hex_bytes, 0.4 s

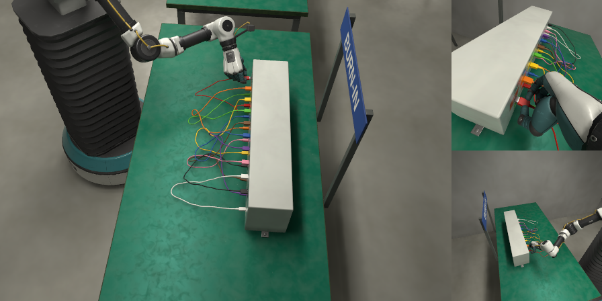R 117 1236 1215, 43 90 -3, -6 0 -100, 5, tips 18 31 108, 18 57 110, 7 45 62, -10 43 56, -22 42 51. Base. Camera 1344, 3 82 57, 100 -3 0

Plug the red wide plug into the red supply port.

80C7ED7FF800800800FFF800800800800800800800800800800800800800800800800800800
